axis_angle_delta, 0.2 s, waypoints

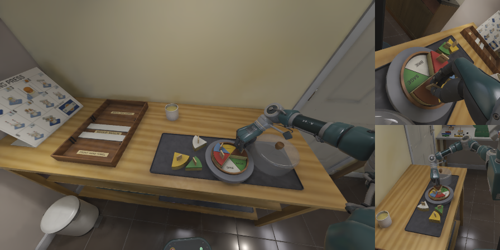R 481 -310 1062, -3 3 -100, -18 98 3, 1, tips 15 38 124, 24 53 126, 6 54 125, -10 43 56, -22 42 51. Base. Camera 135 -12 1600, 70 -4 -71, -7 -100 0

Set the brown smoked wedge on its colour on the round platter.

position: 0.0 0.0 -0.1; rotation: -0.79 -0.53 0.32 0.1; gripper: 0.0; thumb: 0.0 -0.1 0.0; index: 0.0 0.0 0.0; middle: 0.0 0.0 0.0; ring: 0.0 -0.1 0.0; little: 0.1 -0.1 0.0
base: 0.0 0.0 0.0
